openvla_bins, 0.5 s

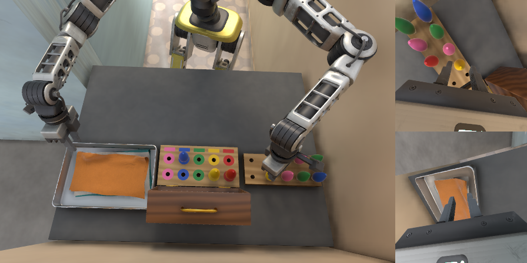R -405 39 698, -4 65 76, 1 -76 65, 28. L 250 127 664, 18 56 80, -74 62 -26, 41. Base. Camera 1561, 2 -37 -93

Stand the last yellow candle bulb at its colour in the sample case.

128 128 128 128 128 128 66 127 135 145 128 128 128 95 128 128 128
